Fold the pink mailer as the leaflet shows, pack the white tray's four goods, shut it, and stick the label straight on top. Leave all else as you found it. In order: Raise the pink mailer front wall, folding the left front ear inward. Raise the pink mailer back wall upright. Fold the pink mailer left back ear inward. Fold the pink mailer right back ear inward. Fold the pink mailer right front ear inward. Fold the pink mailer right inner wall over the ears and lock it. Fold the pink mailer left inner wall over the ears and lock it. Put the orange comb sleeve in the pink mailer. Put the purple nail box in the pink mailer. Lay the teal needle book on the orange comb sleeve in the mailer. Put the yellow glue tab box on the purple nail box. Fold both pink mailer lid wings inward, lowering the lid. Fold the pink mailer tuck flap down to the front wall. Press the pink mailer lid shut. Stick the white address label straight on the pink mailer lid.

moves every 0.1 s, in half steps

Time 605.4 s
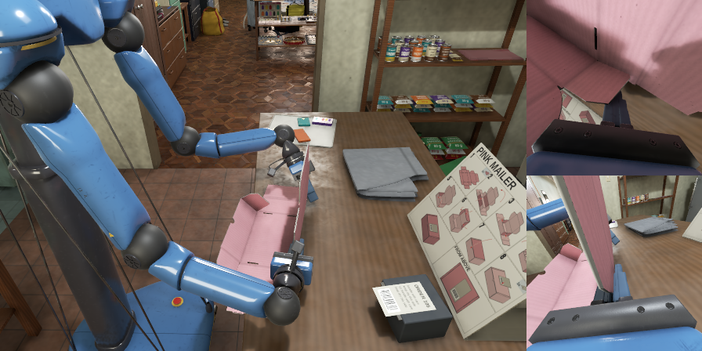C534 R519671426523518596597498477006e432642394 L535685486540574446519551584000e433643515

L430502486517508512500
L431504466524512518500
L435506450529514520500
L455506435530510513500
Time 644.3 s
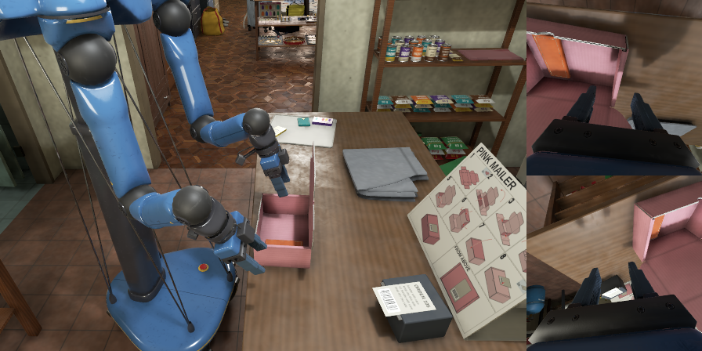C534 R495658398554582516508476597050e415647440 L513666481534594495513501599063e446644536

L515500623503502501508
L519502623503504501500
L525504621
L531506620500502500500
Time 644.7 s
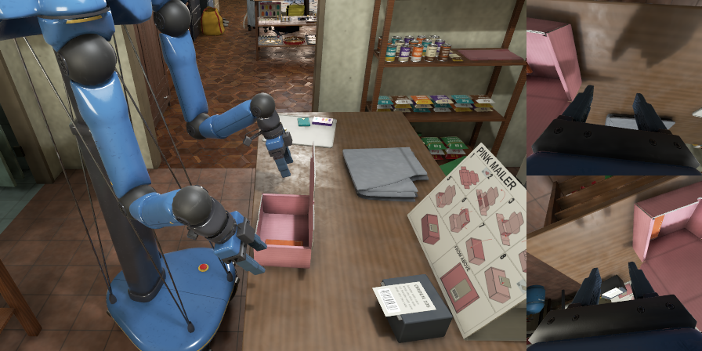C534 R495658398554582516508476597050e415647440 L517666508534594494516500599071e439647550

L536506618502504499500
L539508614502504499500
L542512615
L544510614502502499500
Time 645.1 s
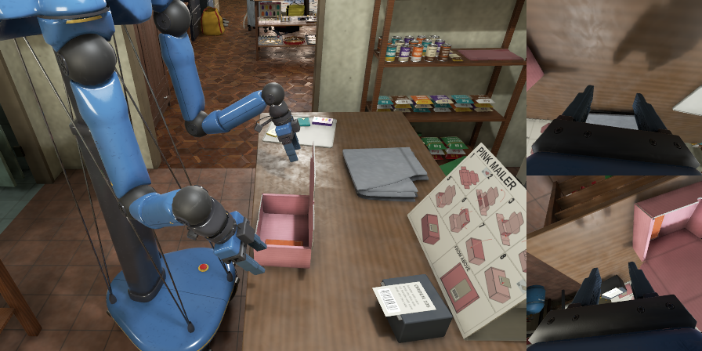C534 R495658398554582516508476597050e415647440 L525668530533594493518501598071e437648556

L542510615502504499500
L544510614
L544510614502502499500
L545510616502504499500
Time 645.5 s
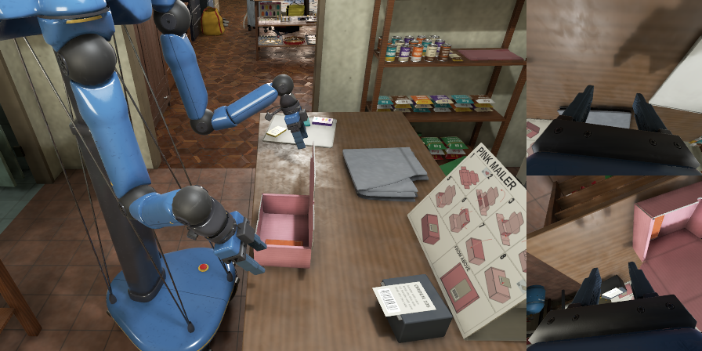C534 R495658398554582516508476597050e415647440 L535670559533594493521500598071e441648559

L545510616
L544510614500502500500
L544510614500502500500
L544510614502504499500
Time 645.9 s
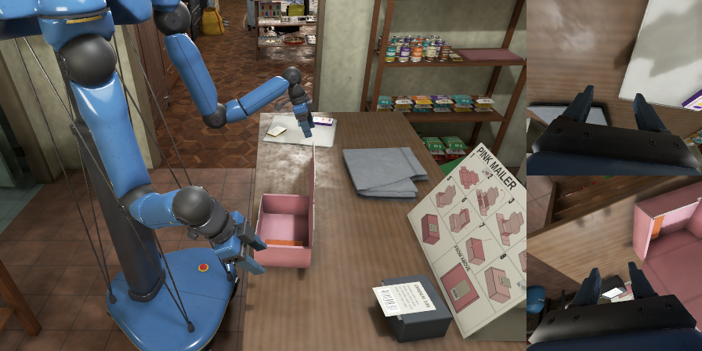C534 R495658398554582516508476597050e415647440 L544673584533594491524501597071e451645566

L542510615
L544510614500502500500
L544510614501502502500
L544508614502504499500
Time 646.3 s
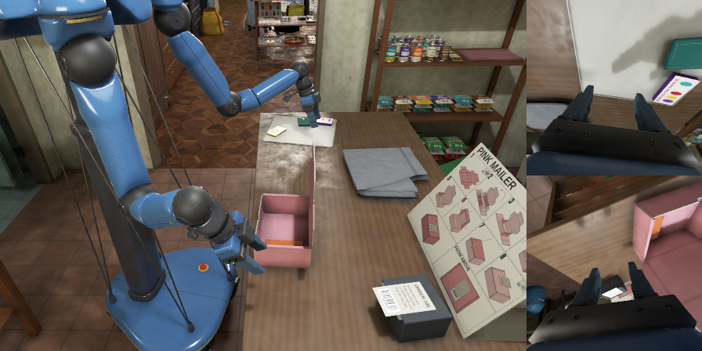C534 R495658398554582516508476597050e415647440 L553675609533594490526501596071e464639577

L542508615
L542508611502502499500
L540508601
L531506582500502500500
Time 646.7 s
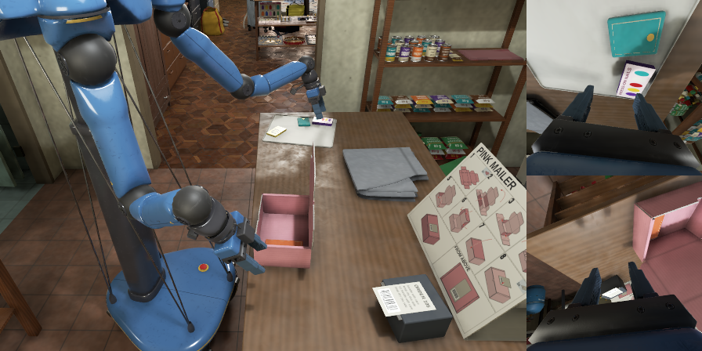C534 R495658398554582516508476597050e415647440 L562677633533594490528500596071e475627592

L523504560
L512500532502500499500
hold
hold
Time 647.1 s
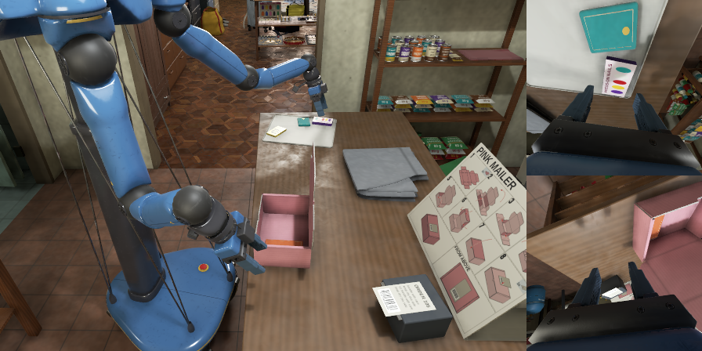C534 R495658398554582516508476597050e415647440 L564677639533594490529500596071e480621598

hold
L501524502
L502548504501500502500
L502550504
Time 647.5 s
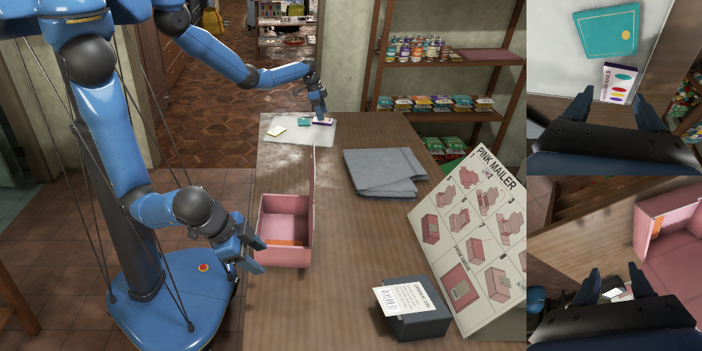C534 R495658398554582516508476597050e415647440 L564684639532594490529500596071e481620598

L502540504500502500497
L499524503500500500496
hold
L499498498502500499497
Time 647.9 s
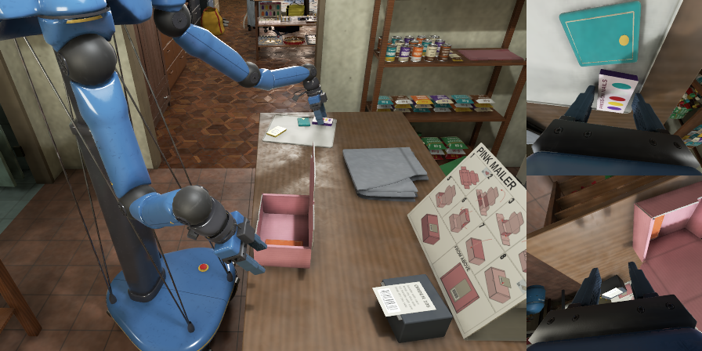C534 R495658398554582516508476597050e415647440 L564688640532594490529500596064e482618599

hold
L500500500500500500497
hold
L498500501500500500497
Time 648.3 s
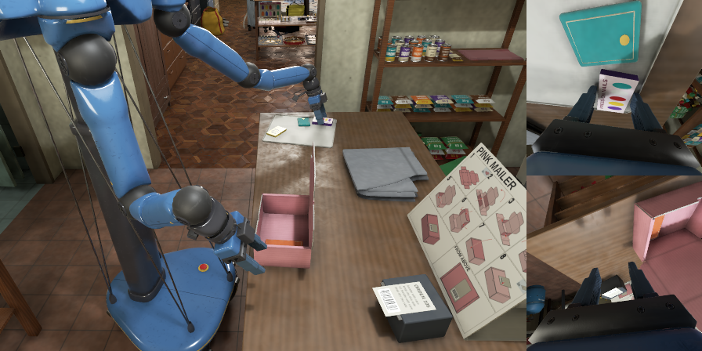C534 R495658398554582516508476597050e415647440 L564688640532594491529499596058e482619599

hold
L500498500500500500497
hold
L500500500500500500497
hold
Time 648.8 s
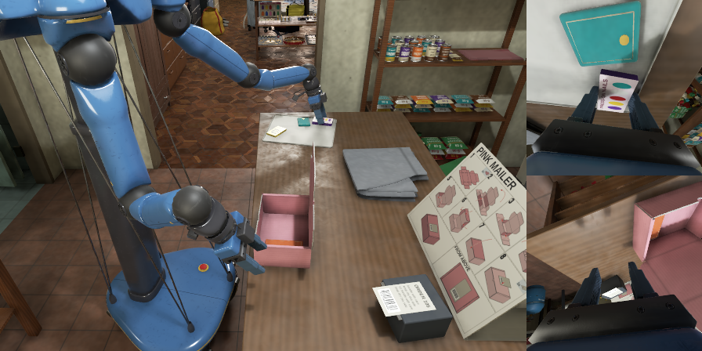C534 R495658398554582516508476597050e415647440 L564688640533594491529499596054e481619599

hold
L500494500
L500464500
L498432496
L492422477
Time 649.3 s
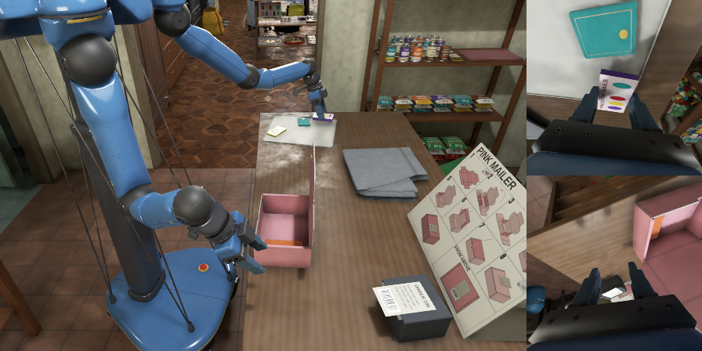C534 R495658398554582516508476597050e415647440 L564681639533594491529499596054e480620598

L483430453
L471456423498498501500
L462480399498496501500
L459494387500496500500
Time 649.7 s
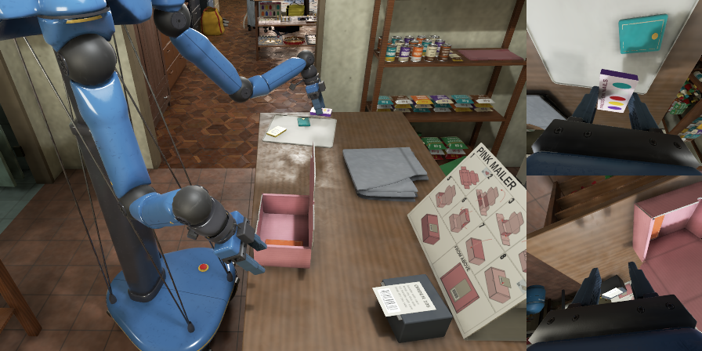C534 R495658398554582516508476597050e415647440 L558670624533594491528500596054e473631588

L458496385500496500500
L457498383498496501500
L457498383498496501500
L456498386
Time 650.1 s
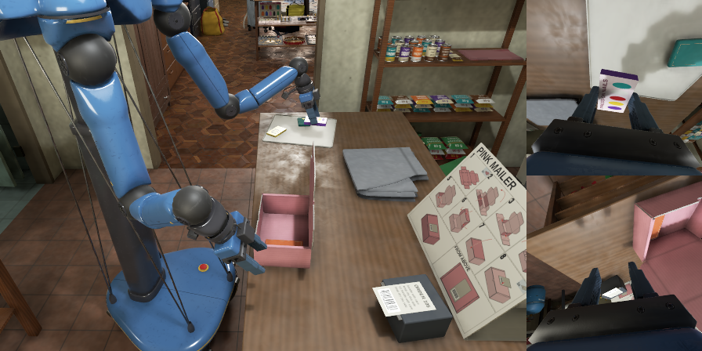C534 R495658398554582516508476597050e415647440 L549669598533594492524499597054e461641573

L456498386498498501500
L458496385498496501500
L458496385500496500500
L458498385500496500500
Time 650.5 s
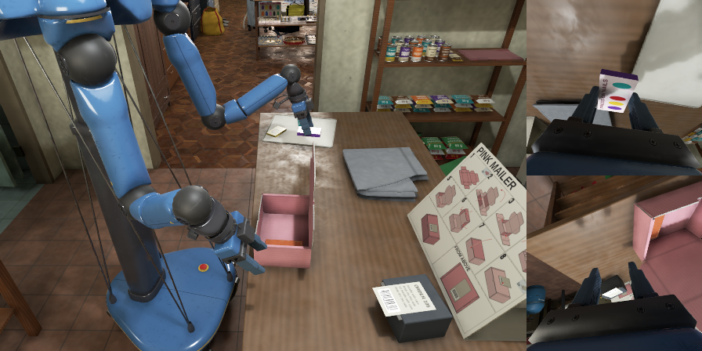C534 R495658398554582516508476597050e415647440 L540668573533594494522499598054e449646563

L458498385498496501500
L456496386
L456496386498498501500
L458496385500496500500
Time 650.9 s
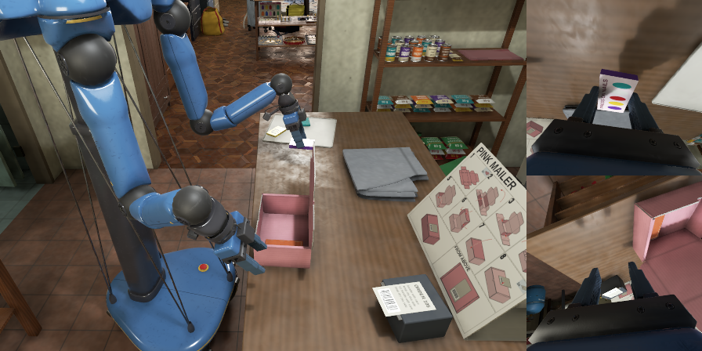C534 R495658398554582516508476597050e415647440 L532667551533594494519499598054e440648558

L459496387500496500500
L458498385498496501500
L458498385
L461496386497498499500
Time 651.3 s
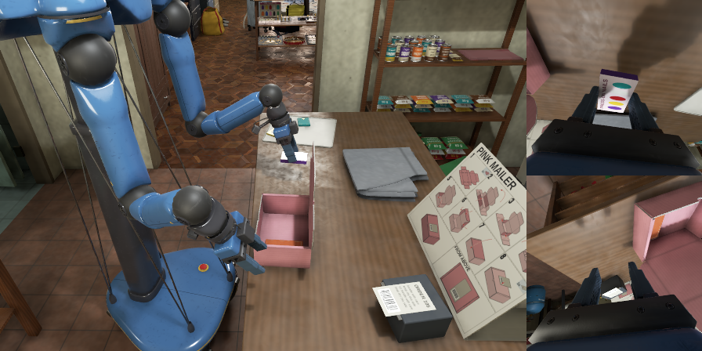C534 R495658398554582516508476597050e415647440 L522667522533594496516499599054e437648554

L464498384498496501500
L469500380498496501500
L473502378
L480504379500498500500
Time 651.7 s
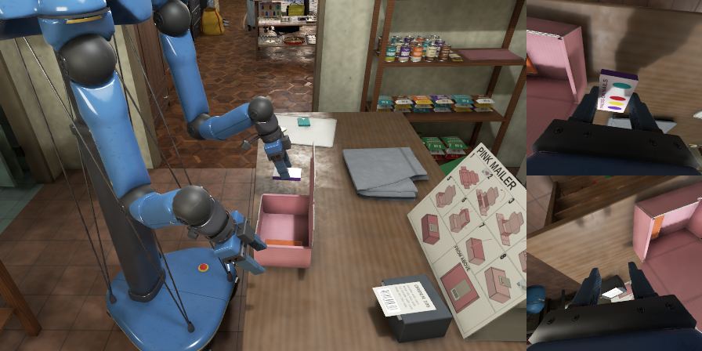C534 R495658398554582516508476597050e415647440 L515666497534594496513499599054e441647546

L487504381500496500500
L490506382498496501500
L490506388
L492504411498498501500
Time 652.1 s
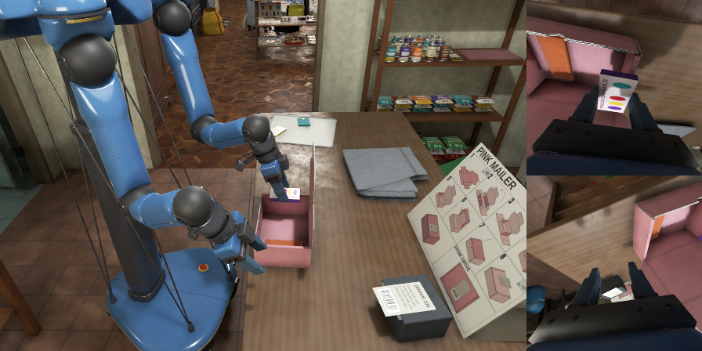C534 R495658398554582516508476597050e415647440 L512668471534594497510499599054e447642532

L495502436
L498502468
L500500491
hold
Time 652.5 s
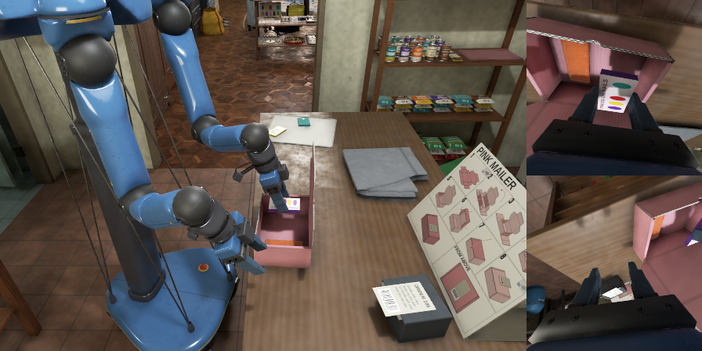C534 R495658398554582516508476597050e415647440 L511668462534594497509500600054e449640526

hold
hold
hold
L501528502
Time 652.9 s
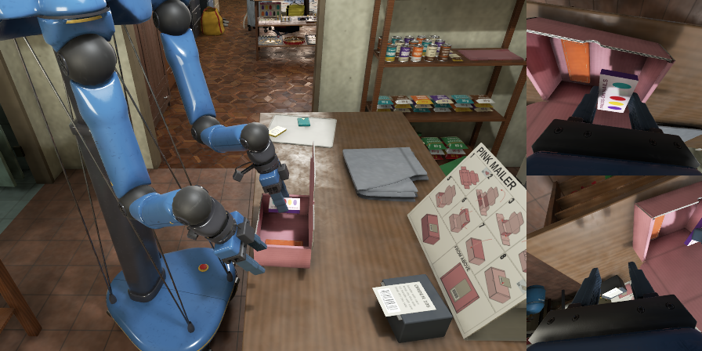C534 R495658398554582516508476597050e415647440 L512669462534594497509500600054e449640526

L501556502
L502564504
L501560502
L499548503
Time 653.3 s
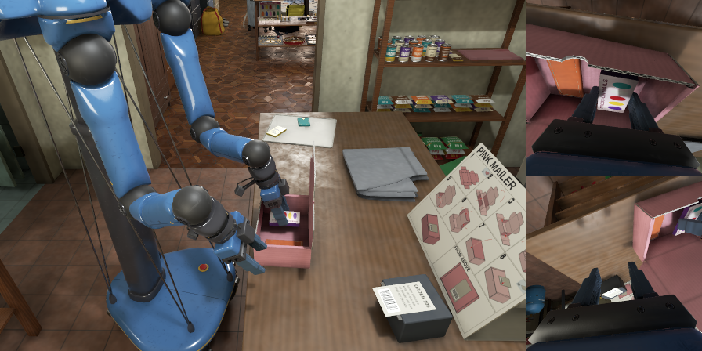C534 R495658398554582516508476597050e415647440 L512683463533594497509500600054e448641529

L498534501
L500526500
L500522500500500500514
L501512502
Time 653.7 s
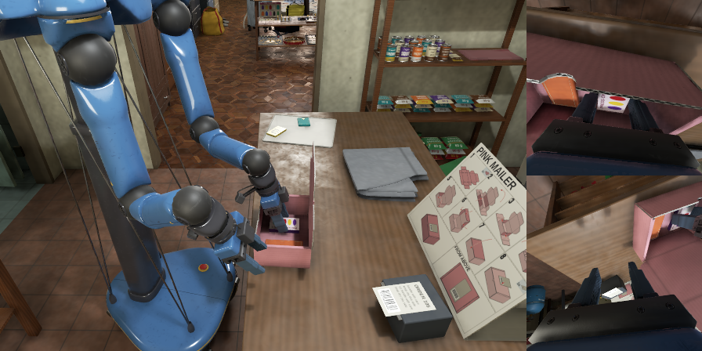C534 R495658398554582516508476597050e415647440 L512688463534594497509500600055e447642530

hold
hold
L500494500
L499462498
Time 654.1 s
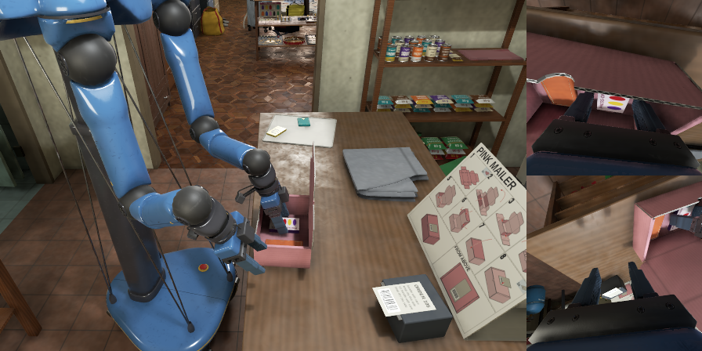C534 R495658398554582516508476597050e415647440 L512688463533594497509500600068e447642530

L498430501
L501414511
L504416527
L505440559500498500500
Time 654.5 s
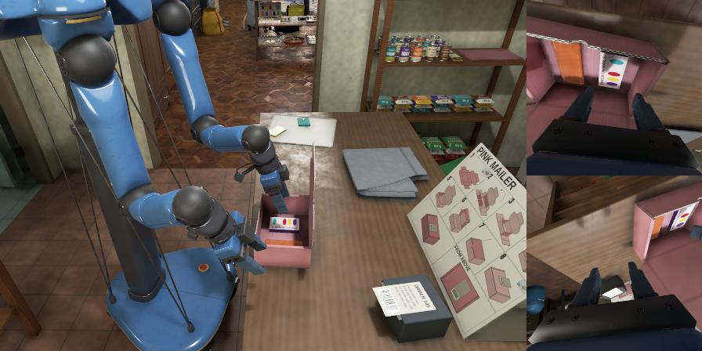C534 R495658398554582516508476597050e415647440 L512669467534594497509500600068e448641529

L506468590
L509486610
L510494618502498499526
L511498620
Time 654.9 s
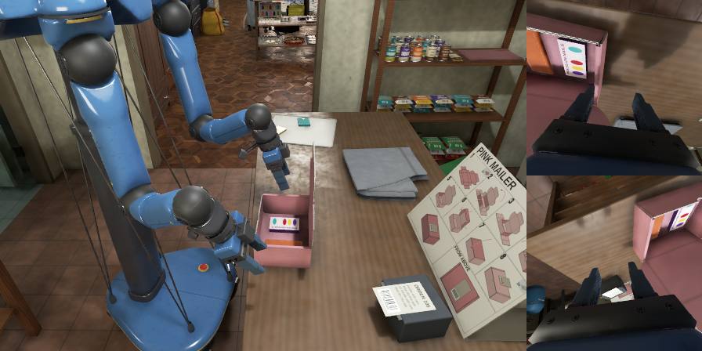C534 R495658398554582516508476597050e415647440 L514666491534594497508500600068e444645542

L513500619
L517504618500498500500
L519506619500496500500
L521508618
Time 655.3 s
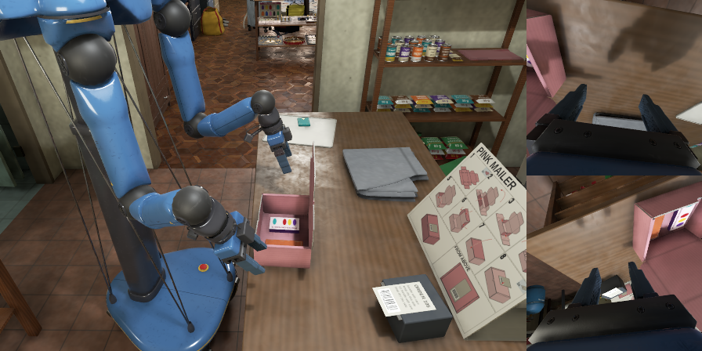C534 R495658398554582516508476597050e415647440 L517667518534594497507501600094e436648553

L524510619503498501500
L526510618
L527510615502498499500
L525512616
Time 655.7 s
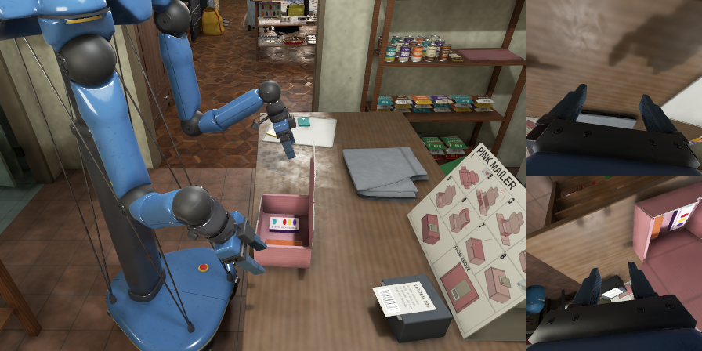C534 R495658398554582516508476597050e415647440 L523669543534594498506500600094e432649558

L526510618502498499500
L526510618
L526510618502498499500
L526512618
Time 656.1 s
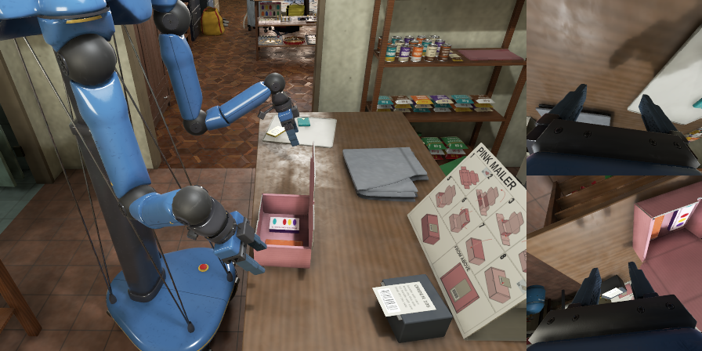C534 R495658398554582516508476597050e415647440 L528671570534594498505500600094e435648560

L527512617500496500500
L527510617
L526510618
L526510618503498501500
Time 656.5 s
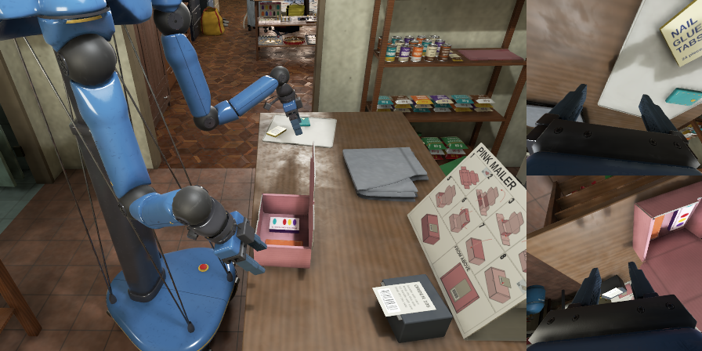C534 R495658398554582516508476597050e415647440 L533674595534594498503501600094e443647565

L526510618
L526508620502498499500
L526508618
L526510614502498499500
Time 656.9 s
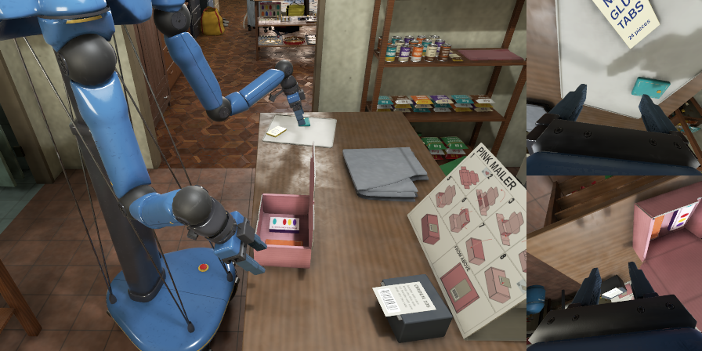C534 R495658398554582516508476597050e415647440 L538676621534594499502500600094e454643577

L524508606
L520506586500498500500
L515504561
L508502532
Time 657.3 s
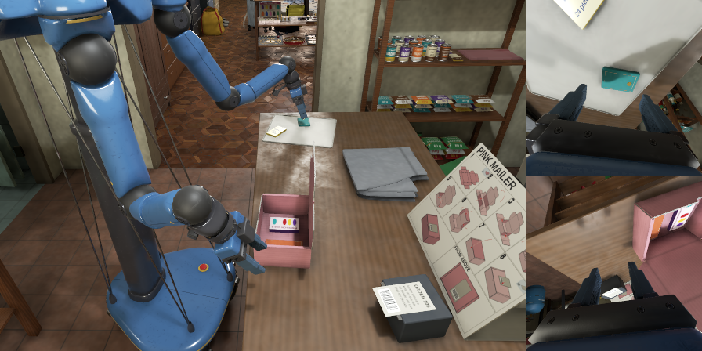C534 R495658398554582516508476597050e415647440 L542677637534594499502500600094e461637588

L502500508502498499500
L500498500
hold
hold
hold
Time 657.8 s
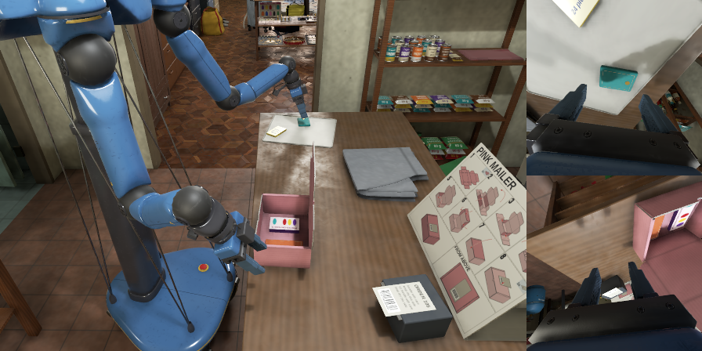C534 R495658398554582516508476597050e415647440 L542677638534594500501500600094e462637588

L501526502
L503550505500502500500
L501552506
L500542504500502500497
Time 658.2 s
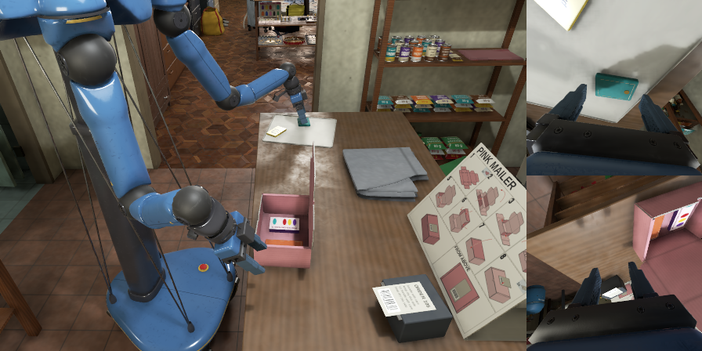C534 R495658398554582516508476597050e415647440 L542686639534594500502500600094e461637588

L499524503500500500496
L501506502500500500500
hold
L499498498500500500497
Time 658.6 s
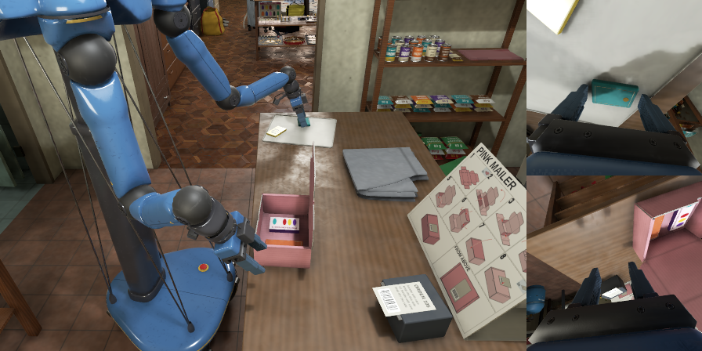C534 R495658398554582516508476597050e415647440 L542689640534594499502500600090e462636588

hold
L500500500500500500497
hold
L500498500500500500497
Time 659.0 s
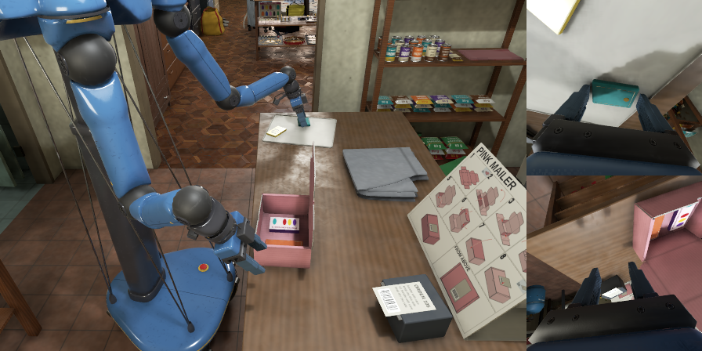C534 R495658398554582516508476597050e415647440 L542689640534594499502500600084e461637588

hold
L500500500500500500497
hold
L498500501500500500497
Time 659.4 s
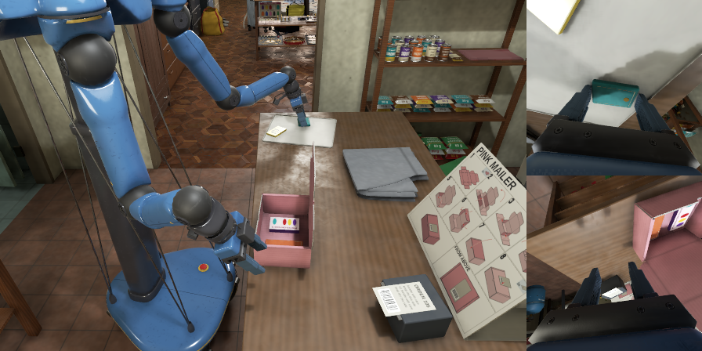C534 R495658398554582516508476597050e415647440 L542689640534594499502500600078e462637588

hold
L500498500500500500497
hold
L500494500
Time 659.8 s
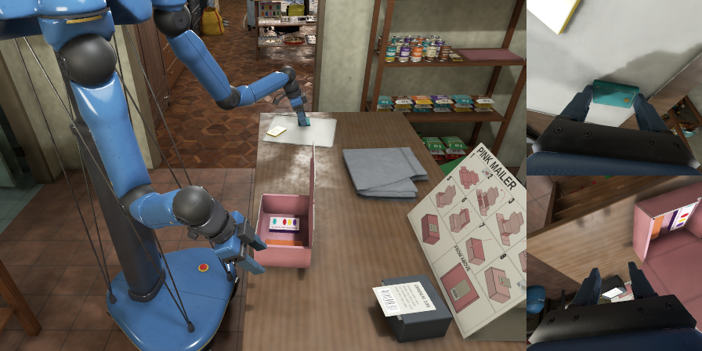C534 R495658398554582516508476597050e415647440 L542689640534594499502500600074e461637588

L500464500
L498432496
L496422478
L491430451
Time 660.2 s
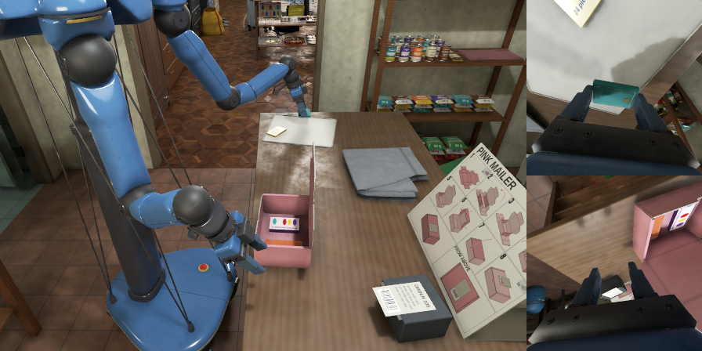C534 R495658398554582516508476597050e415647440 L542677638534594500502500600074e462637588

L483454420
L478480394500502500500
L474494380
L473496378498502501500
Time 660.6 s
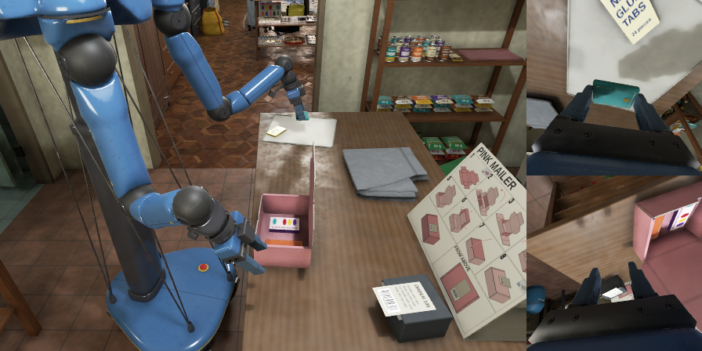C534 R495658398554582516508476597050e415647440 L537670613534594500503499600074e454643576

L475496379
L475496379
L474498380500502500500
L474498380
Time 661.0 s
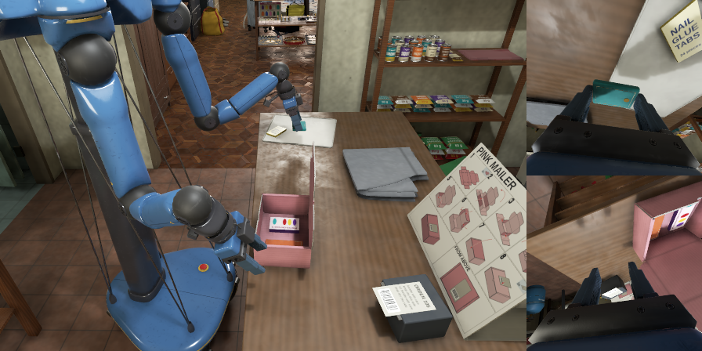C534 R495658398554582516508476597050e415647440 L532669587534594500504499600074e444647565

L474496377498502501500
L474496377
L475496379
L475496379498502501500
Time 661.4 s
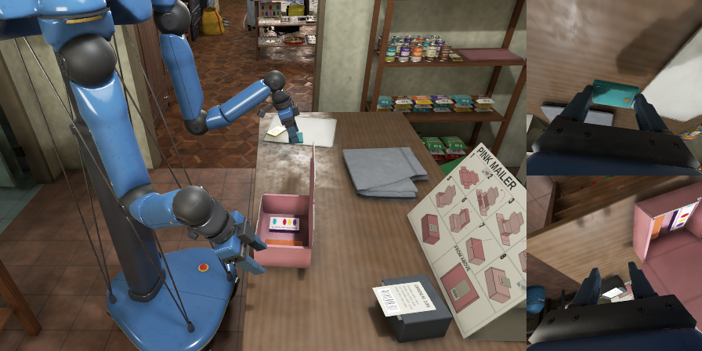C534 R495658398554582516508476597050e415647440 L526668560534594499504499600074e436648559

L474496380
L474496380
L475498379500502500500
L474498377
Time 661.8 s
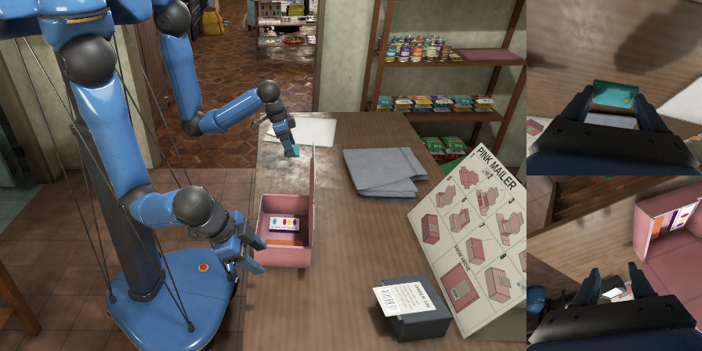C534 R495658398554582516508476597050e415647440 L521667534534594499505499600074e434648557

L474496377498502501500
L475496379
L479498378497502499500
L481500377
